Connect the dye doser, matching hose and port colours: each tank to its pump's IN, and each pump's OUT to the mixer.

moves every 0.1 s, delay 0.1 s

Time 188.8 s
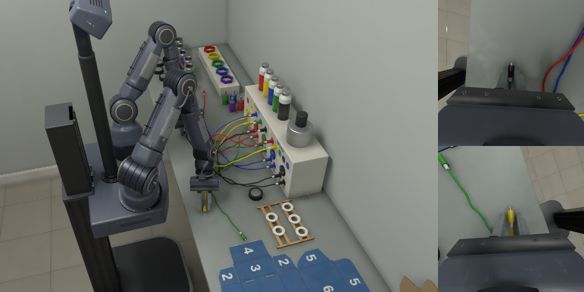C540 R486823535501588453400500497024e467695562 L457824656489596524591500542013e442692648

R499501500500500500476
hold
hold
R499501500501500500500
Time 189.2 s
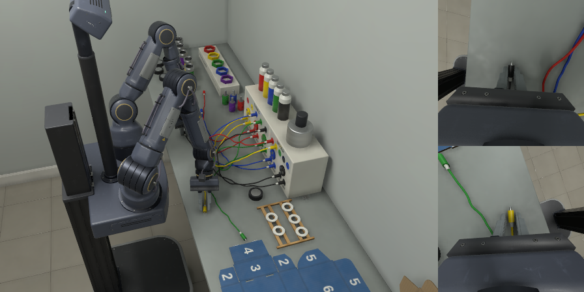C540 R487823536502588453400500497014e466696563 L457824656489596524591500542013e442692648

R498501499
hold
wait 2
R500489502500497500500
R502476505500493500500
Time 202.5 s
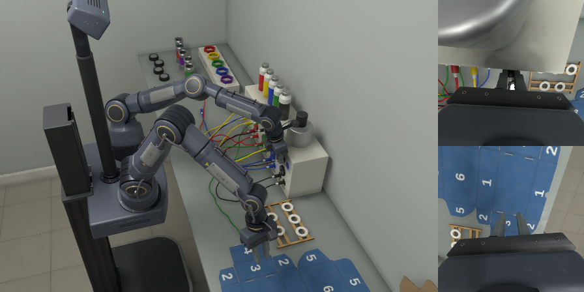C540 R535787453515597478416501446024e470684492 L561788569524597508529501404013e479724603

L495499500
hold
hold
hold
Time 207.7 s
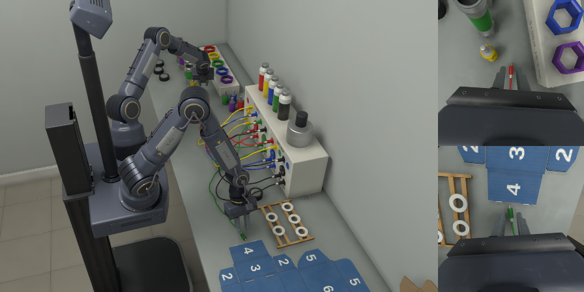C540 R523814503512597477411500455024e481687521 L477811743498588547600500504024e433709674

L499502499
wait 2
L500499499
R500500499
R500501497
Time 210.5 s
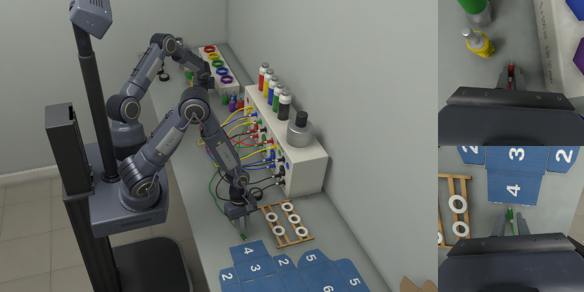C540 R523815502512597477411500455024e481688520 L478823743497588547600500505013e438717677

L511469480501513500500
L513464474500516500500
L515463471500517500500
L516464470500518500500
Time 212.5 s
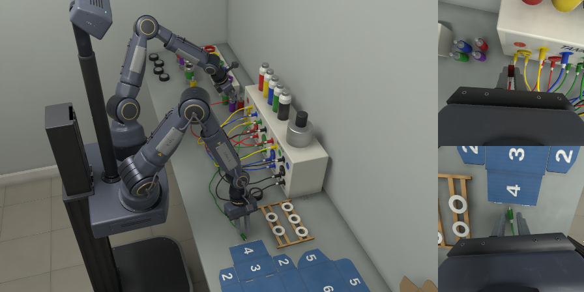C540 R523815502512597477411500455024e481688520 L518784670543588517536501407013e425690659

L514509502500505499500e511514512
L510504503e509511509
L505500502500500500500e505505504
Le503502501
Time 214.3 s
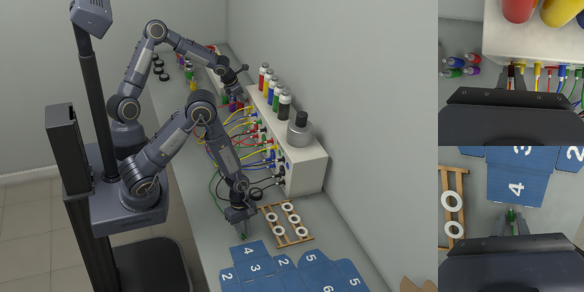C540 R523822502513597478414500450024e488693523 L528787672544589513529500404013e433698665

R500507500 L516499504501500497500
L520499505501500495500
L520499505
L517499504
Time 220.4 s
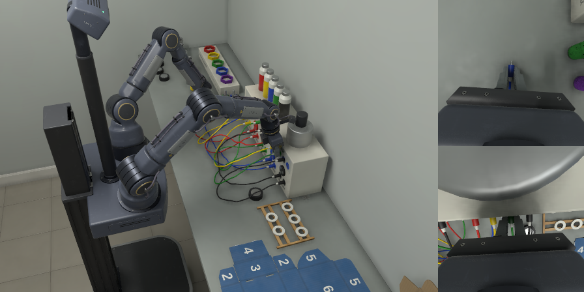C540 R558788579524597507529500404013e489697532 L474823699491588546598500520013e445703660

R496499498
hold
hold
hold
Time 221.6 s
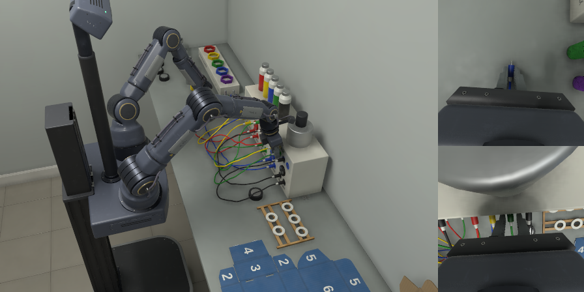C540 R557788578524597507529500404024e488695531 L475823699490588546598500520013e445703660

R490477488500499499500 L477484483493494499500
R486481473501497498500 L468482473492494500500
R486489458502495498500 L463484465492495501500
R486497450502493498500 L462489461494496502500
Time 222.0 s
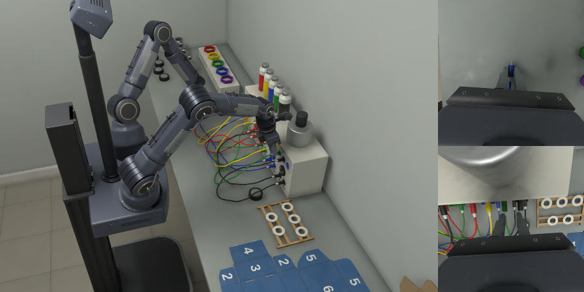C540 R553780571526596509532500405024e483689525 L464817691488592536596501528013e436696659

R486502447502492497500 L465492457495497502500
R486503448502492497500 L469492454496499502500e483486489
R486503449501493497500 L476491453497501501500
R487504449501493497500 L483490451498502500500
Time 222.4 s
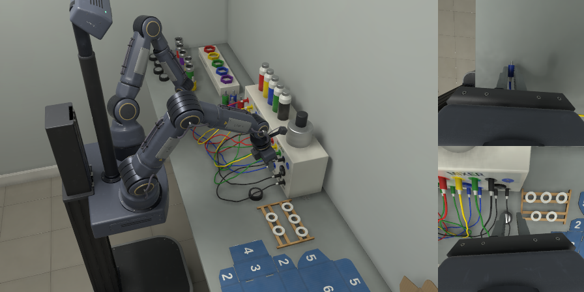C540 R548780549529595515542501409024e475683508 L451814673485594530595506530013e427688655

R487504448502493497500 L491489448498504500500
R486504448502492498500 L498488447498505499500
R486504449502492498500 L505487449498506498500
R487504449502493497500 L510487450498507498500
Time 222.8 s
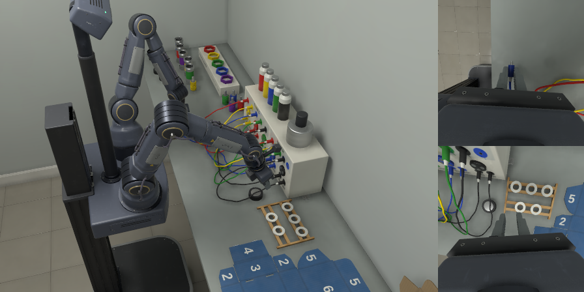C540 R542783524531593521553502415024e464681491 L449808648489595528597505523013e423682646

R487504449501493497500 L514486450498509498500
R486504450501492497500 L515485451498510497500
R486504449502492497500 L517484451498511497500
R486505449502492497500 L518484452499511498500
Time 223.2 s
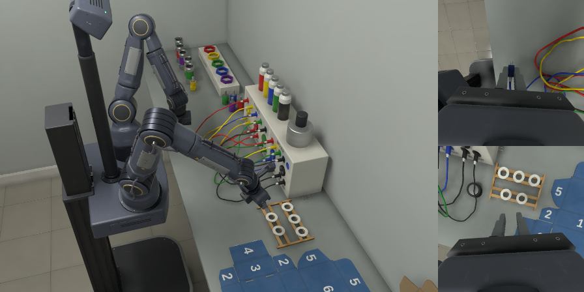C540 R537784505532591526561501421024e458681484 L454802630496596527599502510013e425680641

R487504450501493497500 L520484453499512499500e515500489
R487504453501493497500 L521484454498514500500
R489503460501494497500 L522483454498515500500
R491503472501495498500 L522482455499515499500
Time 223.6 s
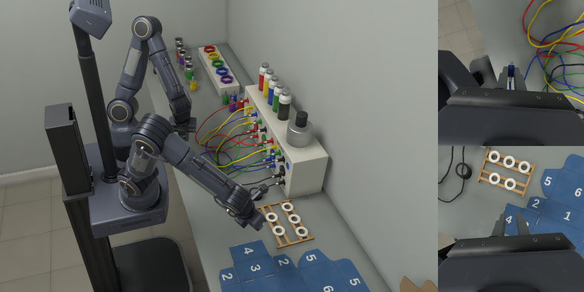C540 R532786484533589532569501427024e455682479 L464795609501596526600501491013e430680635

R494501483500497499500 L523482457500516499500
L526483458500516499500
L529483459501517499500
L531484461501518499500
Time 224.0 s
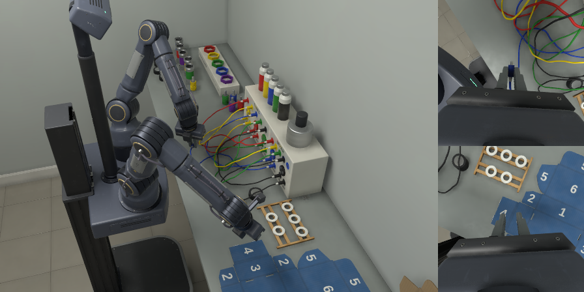C540 R531787478533588533571500430024e455683477 L475788590508596525595500468013e437681628

L533485462502518498500e522510483
L535486465502518497500
L537487468502518497500
L538488471502518496500
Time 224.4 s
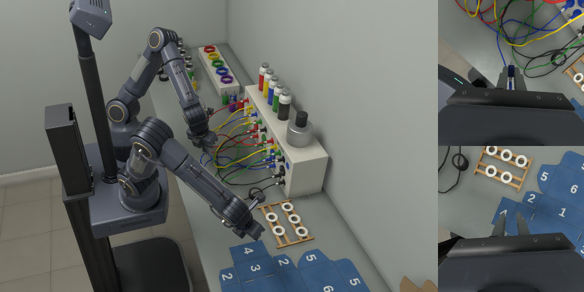C540 R530787478533588533571500430024e455683477 L492781573519595525581499441013e449686618

L540490473503518496500
L541491476503517495500
L541492479503517495500
L542493480503518495500
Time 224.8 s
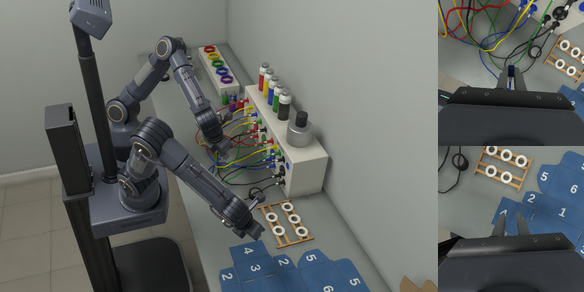C540 R530787478533588533571500430024e455683477 L508778563529593523565498424013e454690612

L545494480504518495500e520518487
L549496481504517495500
R499500500 L551500487503516496500
L551504493501514497500
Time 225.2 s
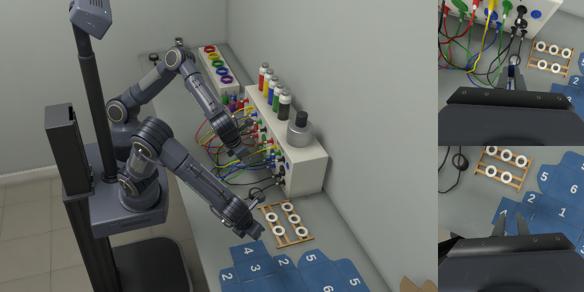C540 R531787478533588533571500430024e455683477 L531776554541589519541501409013e464699605

L550510500500511497500
L547516506500507498500
L539520510500504499500
L527521509
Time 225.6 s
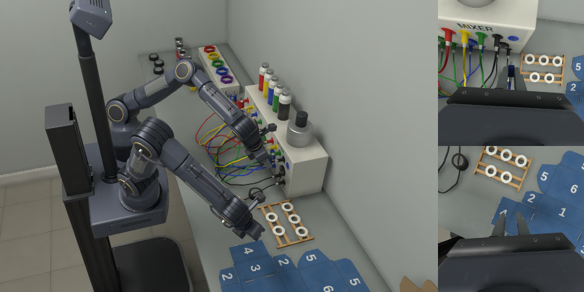C540 R531787478533588533571500430024e455683477 L550782555544589515531501405013e471708602

L517516506499501499500
L512508505
L508502504
L502500502500500500500
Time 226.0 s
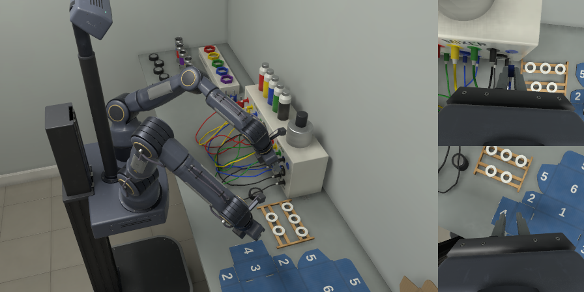C540 R530787478533588533571500430024e455683477 L558788558545588513529500404013e475716601

hold
hold
L499499500
Le502504501
R498498502
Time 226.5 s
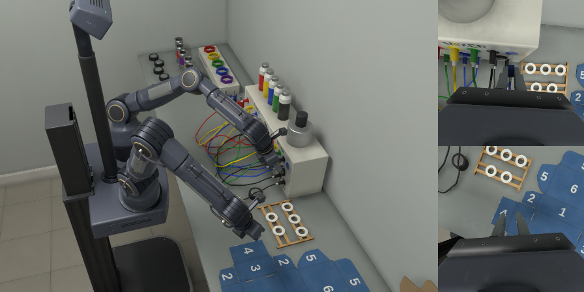C540 R530787478533588533571500430024e455683477 L558788558545588514529500404013e476717601

hold
hold
hold
L503498503
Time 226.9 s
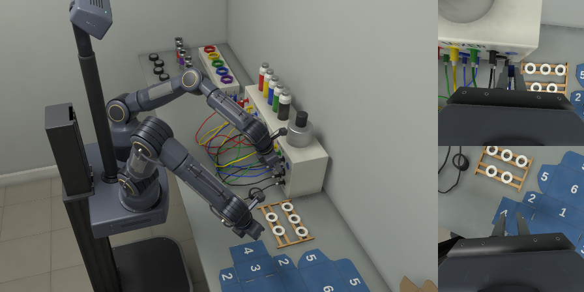C540 R530787478533588533571500430024e455683477 L558788558545588514529500404013e476717602

L508498506
R499499501 L511498506
L511499505
L510499504500500498500
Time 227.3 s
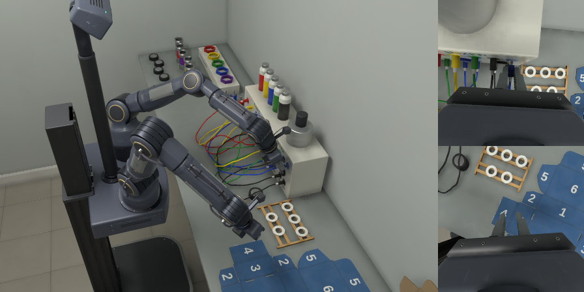C540 R530787478533588533571500430024e455683477 L562787559544589514529500404013e477720601

L512498504
L516498506501500496500
L519498507
hold
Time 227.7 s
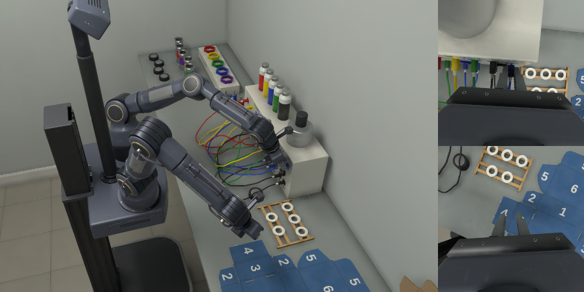C540 R530787478533588533571500430024e455683477 L563787560543589514529501404013e478721600

L513498505
L505498502499500497500
L497498500499500498500
L495498499499500499500
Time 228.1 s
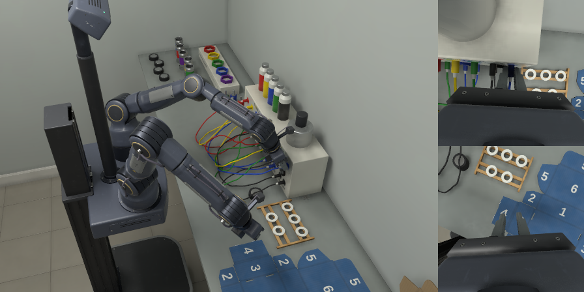C540 R530787478533588533571500430024e455683477 L564787560544589514529501404013e478721600

hold
hold
hold
L496498500500500500512
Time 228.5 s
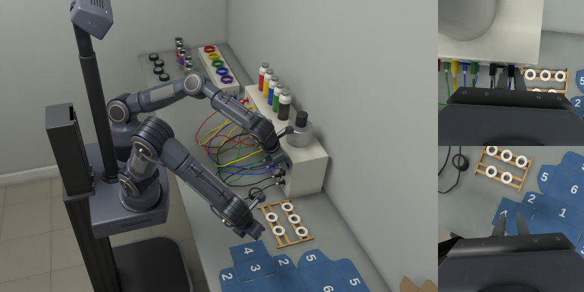C540 R531787479533588533571500430024e455683477 L564787560544589514529500404013e478720600

hold
hold
hold
L498497500
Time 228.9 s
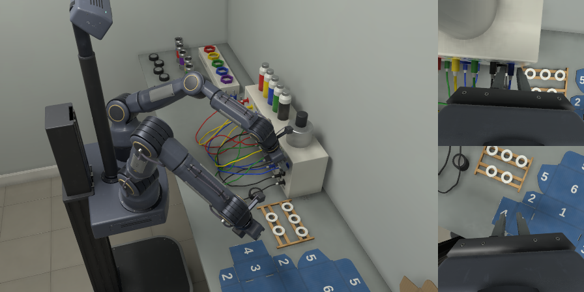C540 R530787478533588533571500430024e454683477 L563787560544589514529500404025e477720600

L496488499
L493476499
L488465504
L485462511499501501500e491480516
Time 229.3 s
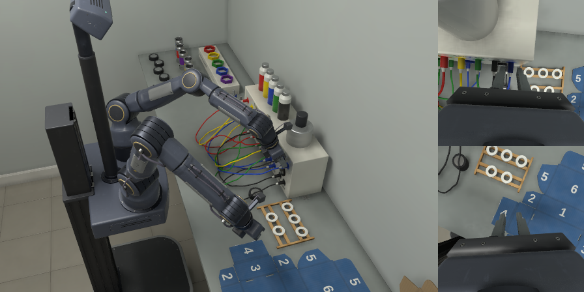C540 R530787478533588533571500430024e455683477 L561778560544589514529500404025e475715602

L483472527499500503500e490481530
L482487543499500504500
L481496551499500504500
L481499552499500504503
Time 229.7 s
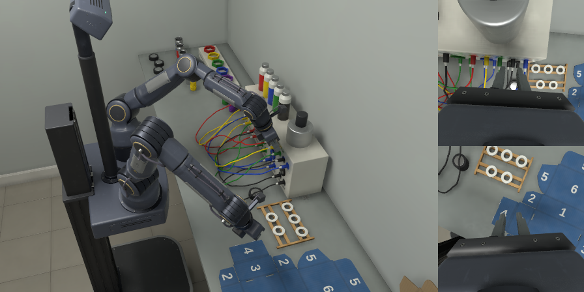C540 R530787478533588533571500430024e455683477 L554771572541590512529500404025e471708612

L481500551499500504500
L482501550498500505500
L483502550499500505500e485495537
L483502552499500504500e483496536
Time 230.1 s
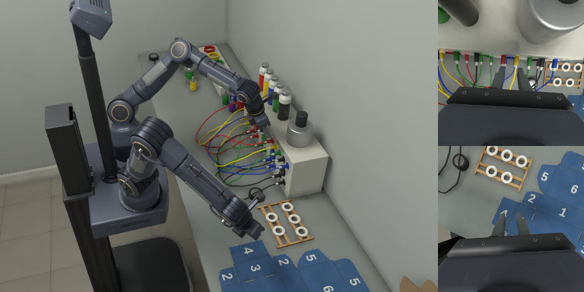C540 R530787478533588533571500430024e455683477 L547771594535593510529500404028e464702629

L483502551499500504500e482497532
L482502551499499504500e481498530
L483503550499500504500
L483504551499500505503
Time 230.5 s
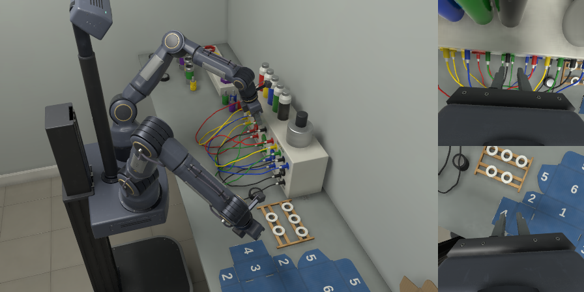C540 R530787478533588533571500430024e455683477 L539773618529595509529500404028e453700647

L483504552499500505500
L483503550499500504500
L483504551499500504500
L483504551498500504500e485505522
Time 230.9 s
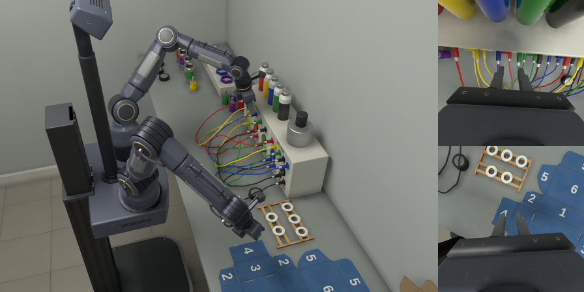C540 R530787478533588533571500430024e455683477 L533775637524597507528500404031e447699654

L483505551499499504500e486507521
L483505551499499504500
L483505550499500505500
L483505551499500505503
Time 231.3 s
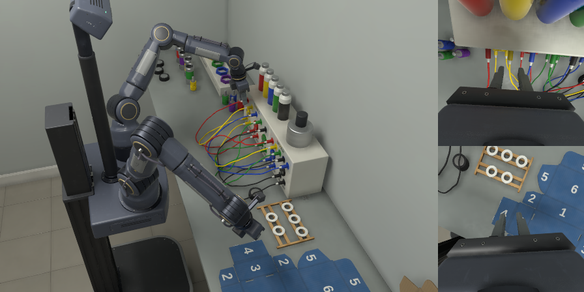C540 R530787479533588533571500430024e455683477 L526777658517598505529500404031e440701663

L483507551499500504500
L483507550499500504500
L483507550499500504500e495514515
L484508550499500504500e497517515
